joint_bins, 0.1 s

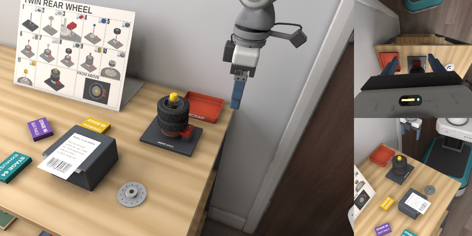R joints 25 13 108 0 59 -17, 481 -196 180, -1 0 -100, 13 99 0, 81. Torso joints 352. Camera 553 304 492, 10 -77 -63, -99 -17 4

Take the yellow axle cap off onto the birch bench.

125 137 113 128 135 136 96 128
